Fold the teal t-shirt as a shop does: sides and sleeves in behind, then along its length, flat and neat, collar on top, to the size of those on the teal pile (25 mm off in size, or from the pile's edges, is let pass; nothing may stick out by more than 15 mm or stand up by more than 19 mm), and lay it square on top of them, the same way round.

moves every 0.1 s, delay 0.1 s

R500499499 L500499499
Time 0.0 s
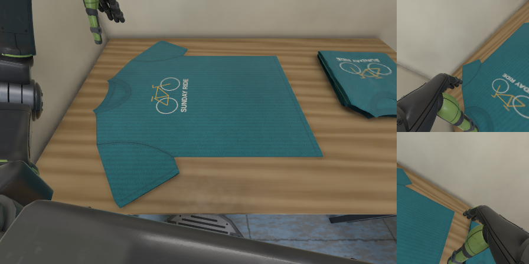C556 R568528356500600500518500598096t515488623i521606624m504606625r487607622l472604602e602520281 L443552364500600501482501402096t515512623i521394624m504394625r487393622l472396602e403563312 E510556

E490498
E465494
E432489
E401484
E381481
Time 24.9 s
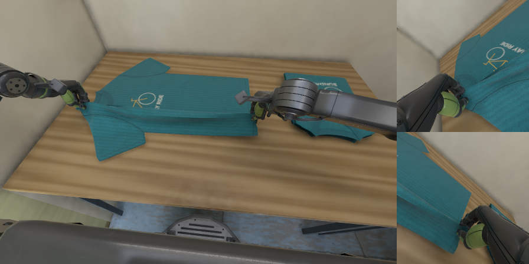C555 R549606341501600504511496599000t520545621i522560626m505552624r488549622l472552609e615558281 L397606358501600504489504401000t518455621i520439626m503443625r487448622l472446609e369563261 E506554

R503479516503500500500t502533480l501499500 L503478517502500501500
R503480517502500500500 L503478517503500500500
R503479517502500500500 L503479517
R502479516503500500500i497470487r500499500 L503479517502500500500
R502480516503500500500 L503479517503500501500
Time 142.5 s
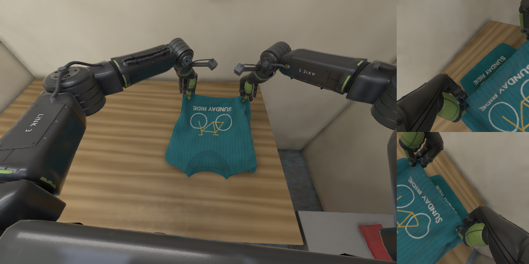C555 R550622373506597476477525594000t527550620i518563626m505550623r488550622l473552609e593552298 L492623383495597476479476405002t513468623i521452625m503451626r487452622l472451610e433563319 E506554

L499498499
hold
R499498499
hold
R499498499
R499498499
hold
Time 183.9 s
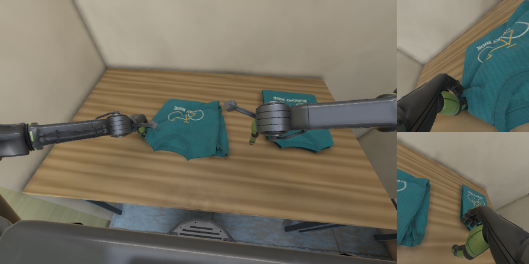C555 R550619330500600500551500586057t515511625i521583626m504583625r487584621l472586609e608549288 L440652356500600503503503400001t518457623i521438625m507443628r488448621l472446609e384572289 E506554

R498500500500498500500 L499498499t498506499i500495500m497492498r499481502l498483501
R498501500500498500500 Lt496527501i500484500m497479498r500478500l500477500
R498501500500497500500 L499497500t497531501i500482500m498481498r501485499l501482499
R497502500500496500500 Lt498524501m499485499r501489499l501489499
R496503501500496500500 L500496499t500509500i500495501m500494500l501495499
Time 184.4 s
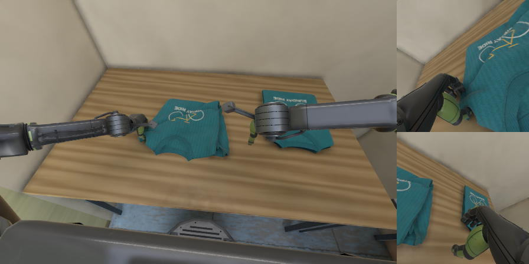C555 R549620330500600500547500588057t515511625i521583626m504583625r487584621l472586609e608550288 L440651356500600503504503400050t515485624i521421625m504422625r488424622l472420610e384572289 E506554

R496503501500495500500 L500495499t500501500i500500501m500498500r500496500
R495504501500494500500 L499494500l501499500
R495504501500494500500 L499493499
R495505502501494501500 L500492499500501500500
R495505501501494501500 L501490498500502500500
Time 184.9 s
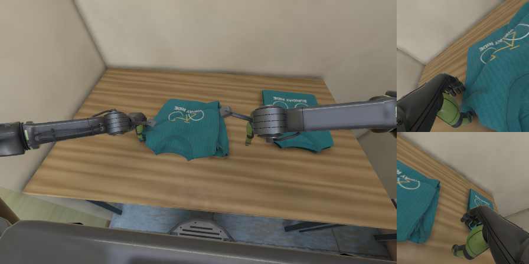C555 R546623332500600500537500593057t515511625i521583626m504583625r487584621l472586609e607551289 L439649356500600503503503400052t515487624i521421626m504420625r488420622l473418609e383571288 E506554

R495505501500494500500 L502486497500504500500
R495505501500494500500 L502482497500505501500
R494506501500494500500 L503479496501506501500
R494506501500494500500 L504479494501507500500
R495506502500493500500 L506483492500507500500
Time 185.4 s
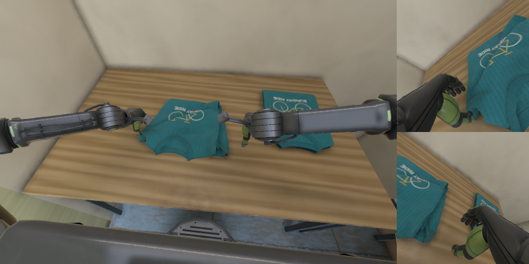C555 R542626333500600500526500596057t515511625i521583626m504583625r487584621l472586609e606553290 L440640355500600504493504400052t515487624i521421626m504420625r488420622l473418609e380567285 E506554

R495506501500493501500 L509487492500508500500
R495507501500494501500 L517491489499509500500
R495507502501494500500 L526493486499510500500
R495507502501494500500 L535495483500511500500e508500512
R495507501500494500500 L541496480500511500500
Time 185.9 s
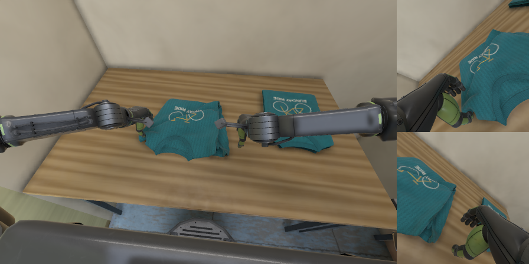C555 R539631334500600500514500599057t515511625i521583626m504583625r487584621l472586609e605555290 L451635349501600503476503403052t515487624i521421626m504420625r488420622l473418609e381565287 E506554

R495507501500495500500 L544496478499511500500
R495507501500496500500 L544497479499511500500
R494507501500496500500 L538498481500510500500
R494508501501496500500 L533499482500509500500e516502517
R494509501501496501500 L528501484499508500500e515503515
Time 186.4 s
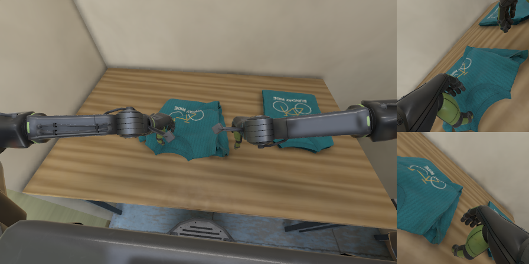C555 R536635336500600500506500600057t515511625i521583626m504583625r487584621l472586609e603557292 L473634338501600502457502410052t515487624i521421626m504420625r488420622l473418609e389568296 E506554

R495509501500497501500 L525503486499507500500e514507512
R495509501500497500500 L522507486500506500500e514509510
R495509501501496500500 L520509487500505500500
R495510501501496500500 L518512488500505500500
R495509501500497500500 L515513490500505500500
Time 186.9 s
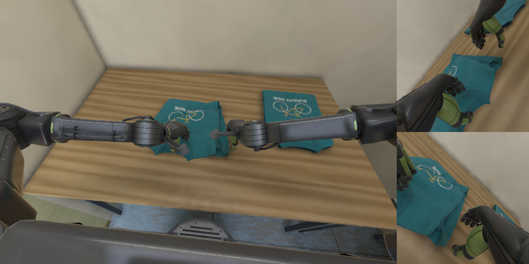C555 R533641337500600501499499600057t515511625i521583626m504583625r487584621l472586609e601561293 L484639331500600501447501415052t515487624i521421626m504420625r488420622l473418609e397573302 E506554

R495507501500497500500 L512513491500504500500
R496506500 L510511492500503500500
R497505500500498500500 L508509493500503500500
R498504500 L506508495500502500500
R498503500501499500500 L504506496500502500500
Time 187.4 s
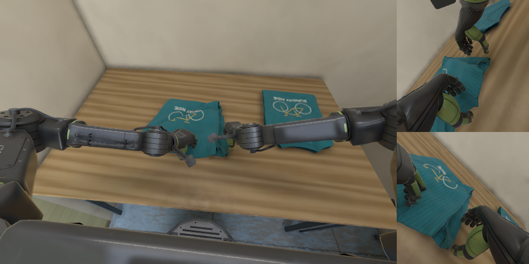C555 R531644338500600500495500600057t515511625i521583626m504583625r487584621l472586609e599562294 L489645327500600501442501418052t515487624i521421626m504420625r488420622l473418609e400577303 E506554

L502504497
R500500499500499500500
hold
L500499499
R500499499
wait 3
R500499500
hold
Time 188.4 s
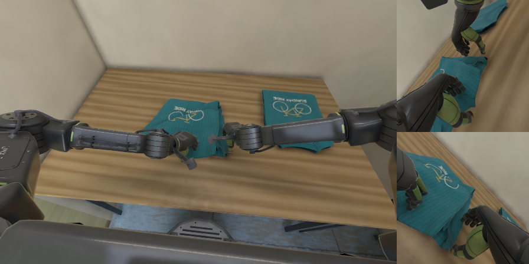C555 R531646338500600501493499600057t515511625i521583626m504583625r487584621l472586609e599563294 L490647327500600501441501419052t515487624i521421626m504420625r488420622l473418609e401579303 E506554

hold
hold
R500502500 L500501498
R499505500 L500503498
R499507500 L501506497
R499508501501500500500 L501507496501500499500
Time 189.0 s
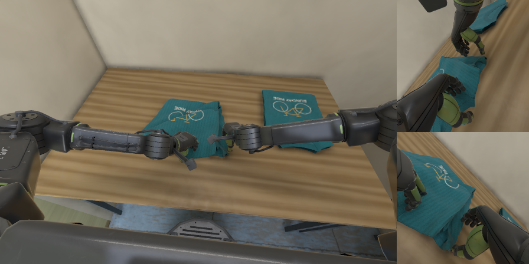C555 R530647338500600501493499600057t515511625i521583626m504583625r487584621l472586609e598565295 L490648327500600501441501419052t515487624i521421626m504420625r488420622l473418609e402580303 E506554

R499509501 L500508496
R499509501 L500507496
R499507501 L500506497
R499505501501500501500 L500505497
R500502500
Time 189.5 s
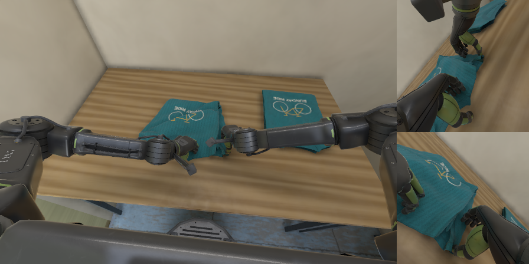C555 R530652339500600501493499600057t515511625i521583626m504583625r487584621l472586609e597568295 L490652325501600502441502419052t515487624i521421626m504420625r488420622l473418609e402583301 E506554

R501500499
hold
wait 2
R500500499 L500500499
R500502499 L500502499
R500502499 L501503499
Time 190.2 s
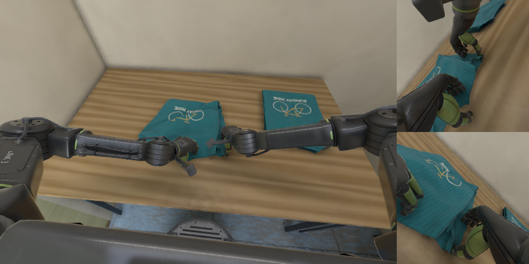C555 R530653339499600502493498600057t515511625i521583626m504583625r487584621l472586609e597569295 L490653325501600502441502419052t515487624i521421626m504420625r488420622l473418609e402583301 E506554

R500502499 L501502499
R500502500 L500502499
R500503499 L500502499
R500502499 L500502499
R500502499 L500502499
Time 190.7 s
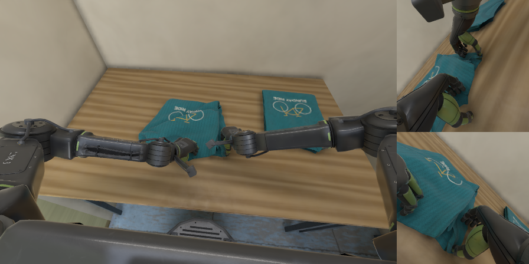C555 R530655339499600502493498600057t515511625i521583626m504583625r487584621l472586609e596570295 L490655325501600502441502419052t515487624i521421626m504420625r488420622l473418609e402584301 E506554

R500502500 L500503499
R500502499 L500503500
R500503499 L500503499
R500503499 L500503499500500500500i500499500m500500501
hold
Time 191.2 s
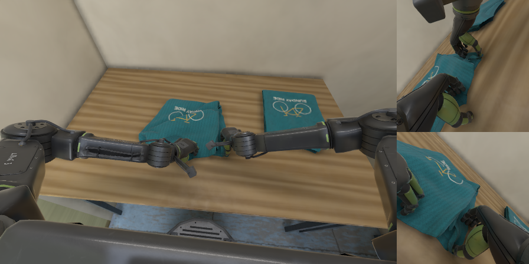C555 R530656340499600503493497600057t514510624i521583626m504583625r487584621l472586609e596571295 L490656325502600502441503419051t515486624i521421626m504420625r488420622l473418609e402585301 E506554

L500502499
Rt501501500
Ri501500499
Lt501499501i500498500m501499501
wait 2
Ri500500501 Li500499499
Rt501505500i500494501m500495500r500495500l500496500 Lt501494499i500504499m500505500r500505500l500504500
Lt500495499i500505500
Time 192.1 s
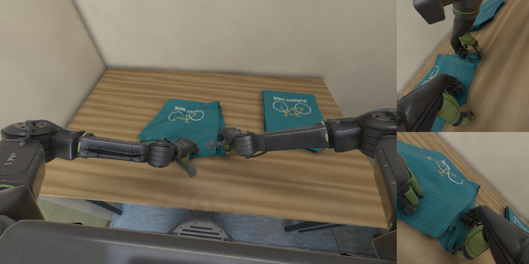C555 R530656340499600502493498600056t515511624i521582625m504582625r487583621l472584610e596571295 L490656326501600502441503419050t515486625i521420625m504421625r488421622l473419609e402585301 E506554

Rm500495500r500495500l500496500 Lt500495500m500505500r500505500l500504500
Rt500505500i500495500m500495500r500495500l500496500 Lt500496500i500504501m500505500r500505500l500504500
Ri500495500m500495500r500495500l500496500 Lt500496500i500505500m500505500r500505500l500504500
Rt500504500i500495500m500495500r500495500l500496500 Lt500495500i500505500m500505500r500505500l500504500
Rt500504500i500494500m500495500r500495500l500496500 Lt500495500i500506500m500505500r500505500l500504500
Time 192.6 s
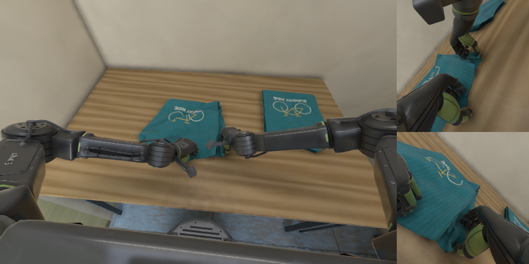C555 R530656340499600503493497600044t515516624i521577626m504574625r487574621l472577609e596571295 L490656326502600502441503419038t515481625i521428625m504429625r488430622l473426609e402585301 E506554

R501503498t500505500i500494500m500495500r500495500l500496500 Lt500495500i500505500m500505500r500505500l500505500
Rt500505500i500494500m500495500r500495500l500496500 Lt500494500i500505500m500505500r500505500l500505500
Rt500505500i500494500m500495500r500495500l500496500 L499502499t500494500i500506500m500505500r500505500l500505500
Rt500505500i500493500m500495500r500495500l500495500 Lt500493500i500505500m500504500r500505500l500505500
Rt500505500i500493500m500495500r500495500l500495500 Lt500493500i500506500m500505500r500505500l500505500
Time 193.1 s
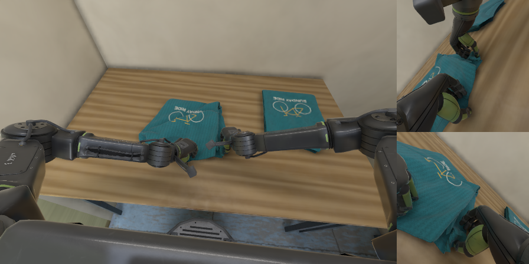C555 R530656341499600503493497600032t515521625i521571626m504566625r487566621l472570609e596571295 L490655325502600502441503419025t515476625i521436626m504436625r488438622l472434609e402585301 E506554

Rt500505500i500492499m500495500r500495500l501494500 Lt500492499i500506500m500505500r500505500l500506500
Rt500505500i500491499m500495500r500495500l501494500 Lt500492499i500506500m500505500r500505500l500506500
R501503497t500506500i500492499m500495500r500495500l500494500 Lt500492500i500506500m500505500r500505500l500506500
Rt500506500i500493500m500495500r500495500l500494500 Lt500494500i500507500m500505500r500505500l500506500
Rt500506500i500494500m500494500r500495500l500494500 Lt500494500i500507500m500506500r500506500l500506500
